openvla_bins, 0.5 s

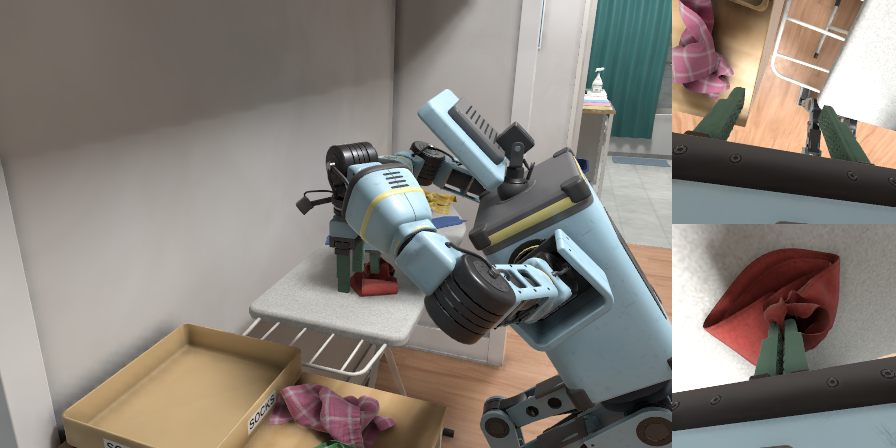R 97 105 1334, 9 82 57, 21 -57 79, 4. L 28 93 992, 0 94 33, 31 -32 90, 81. Base. Camera 1466, -1 -95 -33

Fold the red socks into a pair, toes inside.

128 136 126 130 127 127 8 128 128 128 128 128 128 187 128 128 128
